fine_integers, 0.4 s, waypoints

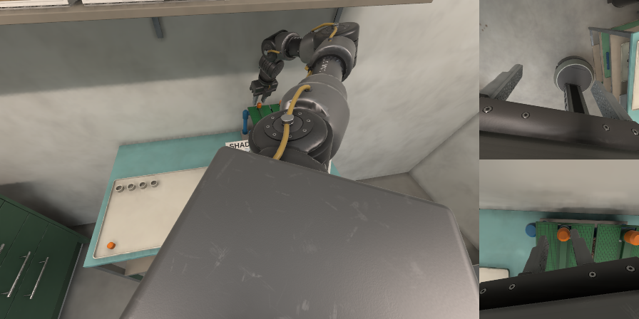R 261 -849 227, 22 -22 -95, -71 -71 0, 36. L 529 331 391, 0 0 -100, 0 -100 0, 110. Base. Head -70 51. Camera 76 -72 759, 22 -59 -78, -94 -34 0
26141,-84942,22728,27655,-11437,4412,3572,52886,33133,39102,31412,7,-10,11000,0,0,0,-12212,8883

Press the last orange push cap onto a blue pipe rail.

32835,-70579,22734,28702,-9535,4104,3572,52900,33147,39071,31408,6,-10,11000,1,-4,1,-12199,8881
